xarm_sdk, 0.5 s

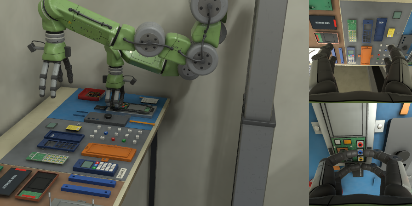R 465 -137 884, 0 0 -100, 0 100 0, 9, tips 18 -12 131, 18 13 131, -18 8 130, -18 -8 130. L 542 284 1110, 0 0 -100, 0 -100 0, 126, tips 18 74 147, 18 -74 147, -18 -74 147, -18 74 147. Base. Camera -27 1606 1616, 17 -92 -37, -98 -20 4
right.set_servo_cartesian([465.1, -136.7, 884.5, 179.9, 0.2, 179.8])
right.set_gripper_position(61)
right.move_thumb(18.4, -12.4, 130.9)
right.move_index(18.4, 12.7, 131.2)
right.move_middle(-18.4, 8.2, 130.0)
right.move_ring(-18.4, -7.5, 130.1)
left.set_servo_cartesian([542.2, 283.8, 1109.9, -180.0, 0.1, 0.0])
left.set_gripper_position(850)
left.move_thumb(18.4, 74.0, 146.6)
left.move_index(18.4, -74.1, 146.5)
left.move_middle(-18.4, -74.1, 146.5)
left.move_ring(-18.4, 74.1, 146.5)
base.move(0.0, 0.0, 0.0)

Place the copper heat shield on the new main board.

right.set_servo_cartesian([466.4, -138.1, 895.5, 179.9, 0.2, 179.8])
right.set_gripper_position(137)
right.move_thumb(18.4, -18.9, 131.0)
right.move_index(18.4, 19.0, 131.2)
right.move_middle(-18.4, 18.9, 131.0)
right.move_ring(-18.4, -19.4, 131.1)
left.set_servo_cartesian([542.1, 283.8, 1110.0, -179.9, 0.2, 0.0])
